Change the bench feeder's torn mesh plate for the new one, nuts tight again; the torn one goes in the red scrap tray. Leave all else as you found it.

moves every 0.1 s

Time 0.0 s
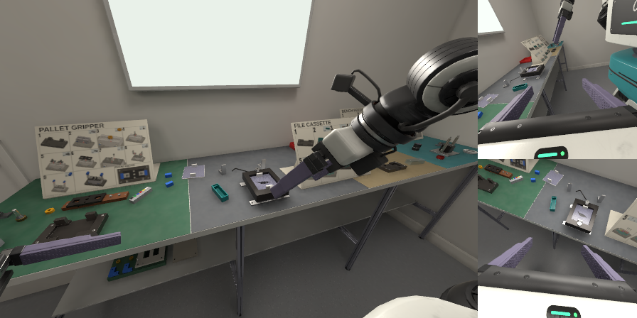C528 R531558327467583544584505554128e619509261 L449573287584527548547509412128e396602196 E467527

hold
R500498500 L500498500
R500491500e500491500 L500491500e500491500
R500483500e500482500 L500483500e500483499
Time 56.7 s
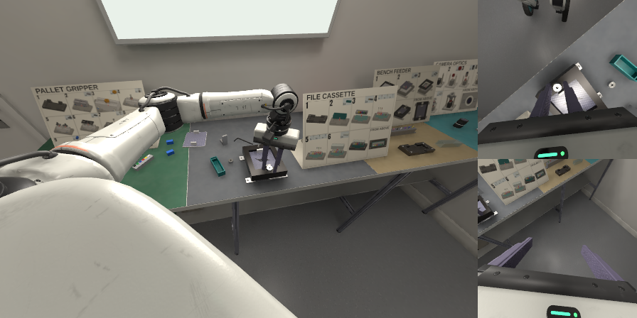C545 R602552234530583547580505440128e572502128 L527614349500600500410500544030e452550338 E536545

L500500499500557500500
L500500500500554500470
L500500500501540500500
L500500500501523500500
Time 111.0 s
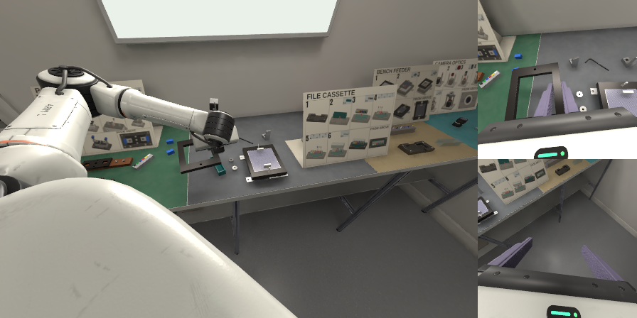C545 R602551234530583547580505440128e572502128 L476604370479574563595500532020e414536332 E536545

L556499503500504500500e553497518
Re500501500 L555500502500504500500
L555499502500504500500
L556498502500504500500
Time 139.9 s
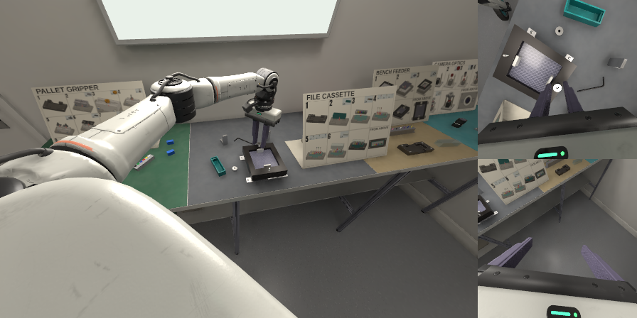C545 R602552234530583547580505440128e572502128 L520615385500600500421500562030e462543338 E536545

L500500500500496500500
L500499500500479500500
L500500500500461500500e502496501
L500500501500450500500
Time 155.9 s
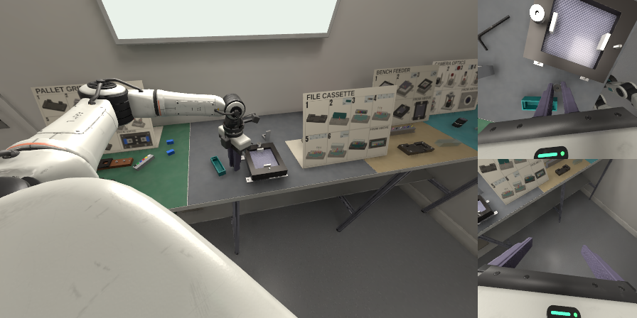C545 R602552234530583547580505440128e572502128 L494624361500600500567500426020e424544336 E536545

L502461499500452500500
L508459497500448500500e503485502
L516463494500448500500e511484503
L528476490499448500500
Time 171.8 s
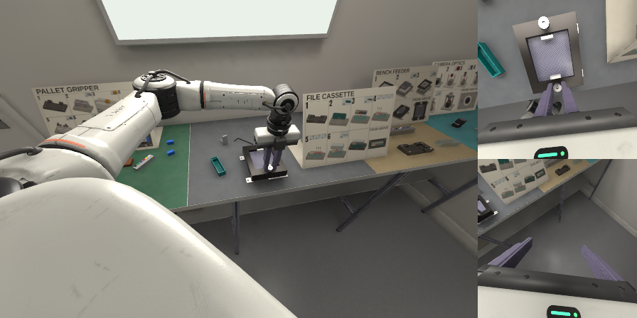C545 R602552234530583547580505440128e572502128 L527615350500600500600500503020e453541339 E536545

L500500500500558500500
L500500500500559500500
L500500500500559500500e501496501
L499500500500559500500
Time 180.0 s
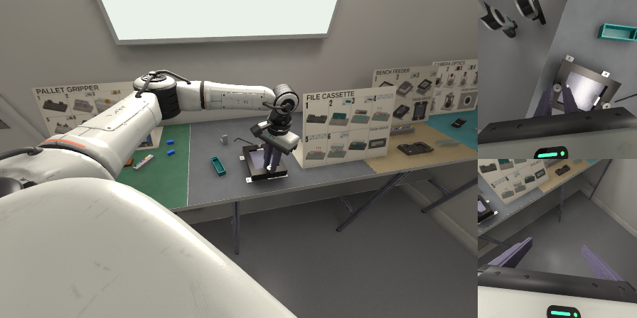C545 R602552234530583547580505440128e572502128 L527615349500600500434500575020e453541339 E536545

L500500500500529500509
L500500500500510500500
hold
L500500500500497500500
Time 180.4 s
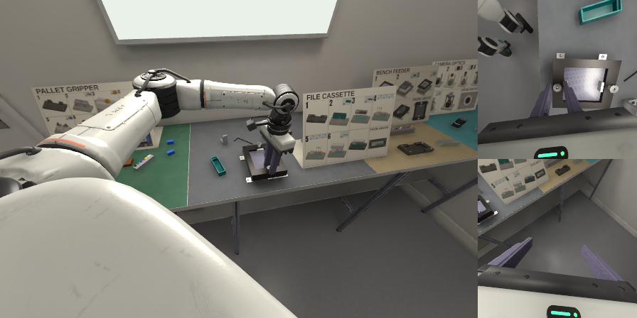C545 R602552234530583547580505440128e572502128 L527615349500600500464500593029e453541339 E536545

L500500500500480500500
L500500500500462500500
L500500500500452500500
L500500500500448500500
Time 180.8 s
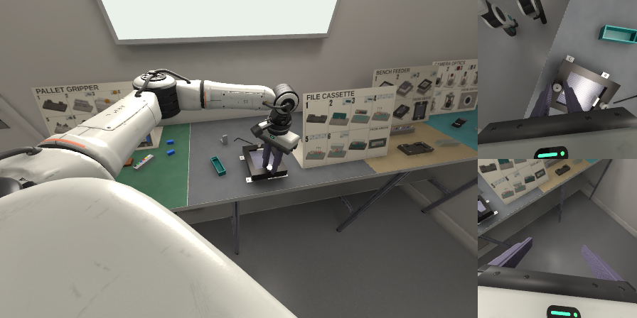C545 R602552234530583547580505440128e572502128 L527615349500600500425500566029e453541339 E536545

L500500500500446500500
L500500500500446500500e499498500
L500500500500446500500
L500500500501446500500
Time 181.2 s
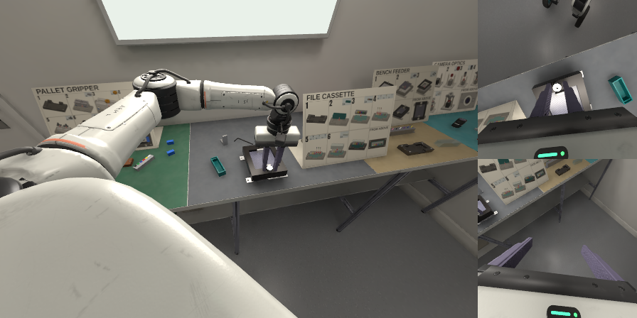C545 R602552234530583547580505440128e572502128 L527615350500600500401500489029e453541339 E536545

L500500500500446500500
L501500500500446500500
L500500500500446500500e500498500
L500500500500446500500
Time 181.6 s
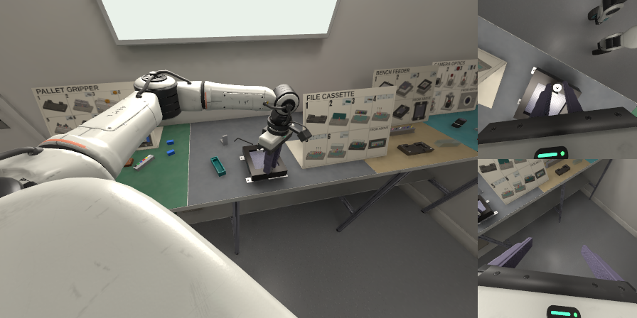C545 R602553234530583547580505440128e572502128 L527615349499600500440500420029e453541339 E536545

L500500500500446500500
L500500500500446500500
L500500500501446500500
L500500500501446500500
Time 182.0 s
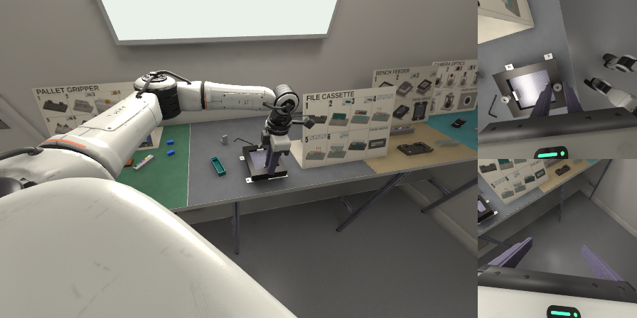C545 R602553234530583547580505440128e572502128 L527615350499600500519500402029e453541339 E536545

Re500501500 L500500500500446500500e499497500
L500500500500446499500
L500500500501446500500
L500500500500446500500
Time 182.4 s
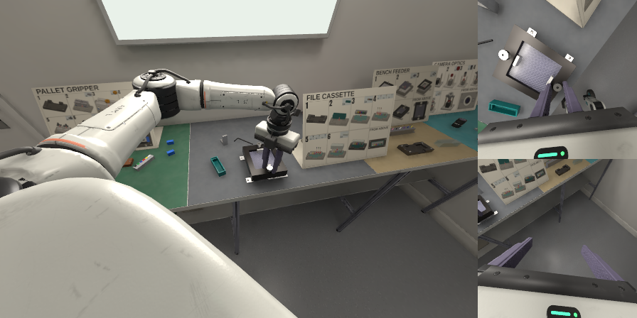C545 R602552234530583547580505440128e572502128 L527615350500600500585500447029e453541339 E536545

L500500500500446500500
L500500500500448500470
L500500500500462500500
L500500500500478500500
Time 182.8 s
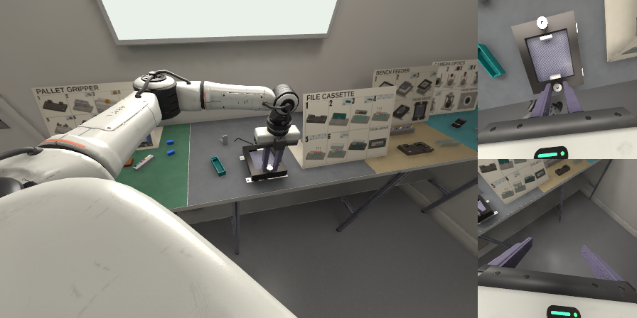C545 R602552234530583547580505440128e572502128 L527615350500600500599500517029e453541339 E536545

L500500500500490500500
hold
L500500500500499500500
hold
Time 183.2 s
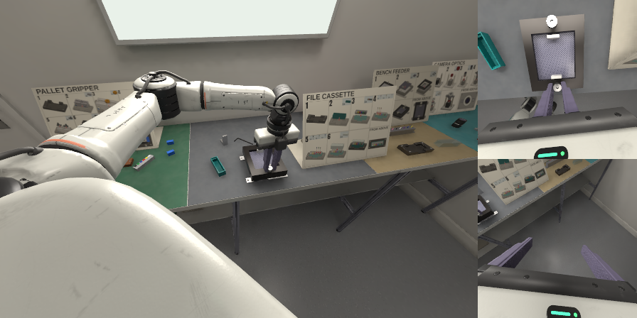C545 R602552234530583547580505440128e572502128 L527615350500600500597500526020e453541339 E536545

hold
hold
L500500500500521500500
L500500500500543500500
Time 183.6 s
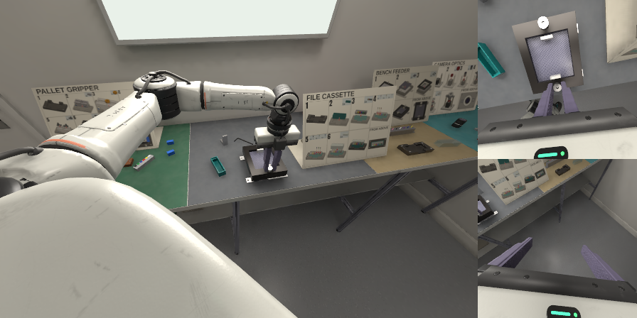C545 R602552234530583547580505440128e572502128 L527615350500600500600500504020e453541339 E536545

Re500501500 L500500500500553500500e501496500
L500500500500556500500
L500500500500557500500
L500500500500558500500
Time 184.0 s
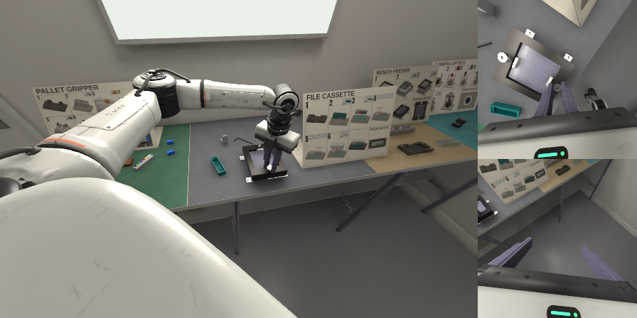C545 R602552234530583547580505440128e572502128 L527615350500600500569500428020e453540339 E536545

L500500500500558500500
L499500500500558500500
L499500500500558500500
L499500500500558500500
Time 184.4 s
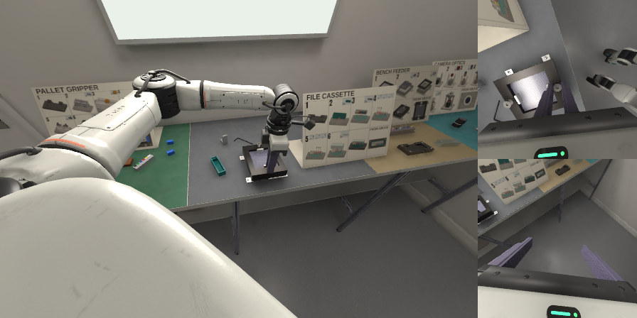C545 R602552234530583547580505440128e572502128 L527615349500600500487500401020e453541339 E536545

L500500500500558500500
L500500500500557500500
L500500500500557500500e500497500
L500500500500558500500
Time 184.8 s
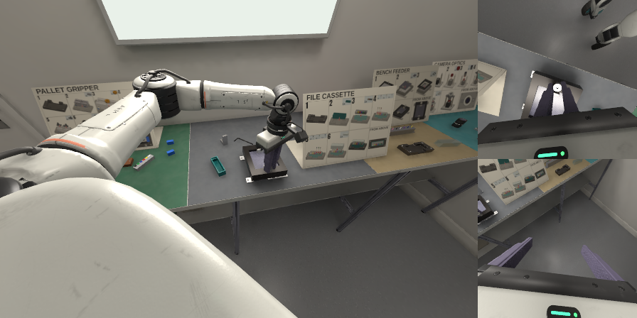C545 R602552234530583547580505440128e572502128 L527615349500600500416500446020e453541339 E536545

L500500500500559500500
L500500500500559500500
L500500500500559500500
L500500500501559500500
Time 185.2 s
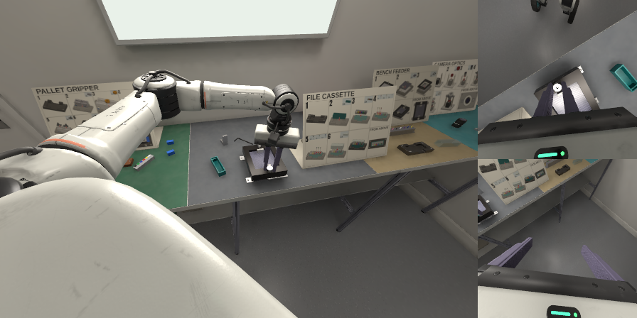C545 R602552234530583547580505440128e572502128 L527615350500600500405500531021e453541339 E536545

L500500500501559500500
L500500500500557501500
L500500500500547501500
L500500500500533500513
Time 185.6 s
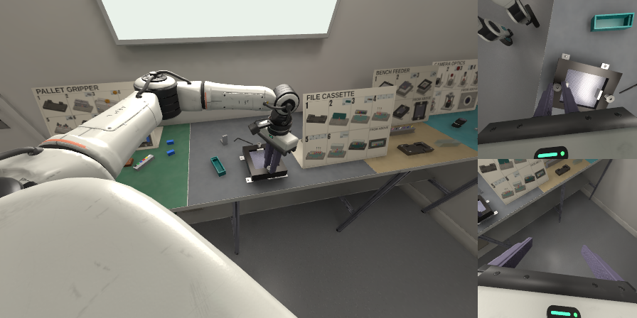C545 R602552234530583547580505440128e572502128 L527615350500600500451500587021e453541339 E536545

L500500500500519500500
hold
hold
hold
hold
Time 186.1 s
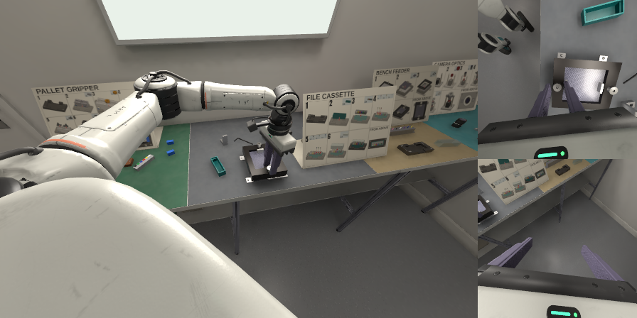C545 R602552234530583547580505440128e572502128 L527615350500600500461500592034e453541339 E536545

hold
hold
L500494500500491499500
L499488499500479499500e496492501
L498483499500466498500e493490501
